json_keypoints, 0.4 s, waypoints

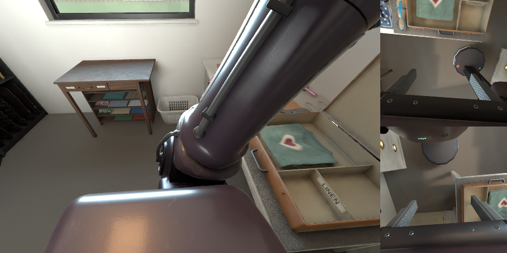R 306 31 555, 0 0 -100, 0 100 0, 110. L 313 471 579, 0 0 -100, 0 -100 0, 110. Base. Head 86 43. Camera 57 90 643, 5 73 -69, 100 -7 0
{"right": {"points": [306.2, 31.5, 675.2, 306.0, -34.0, 555.4, 306.1, 96.0, 554.9]}, "left": {"points": [312.8, 471.0, 698.7, 312.6, 405.6, 578.9, 312.5, 535.6, 578.5]}, "base": [0.0, 0.0, 0.000], "head": [1.500, 0.750]}

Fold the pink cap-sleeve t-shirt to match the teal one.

{"right": {"points": [307.5, 26.4, 675.0, 307.2, -38.5, 555.0, 307.2, 91.5, 555.1]}, "left": {"points": [314.2, 465.8, 700.2, 313.8, 400.9, 580.1, 313.8, 530.9, 580.3]}, "base": [1.1, 12.1, 0.000]}
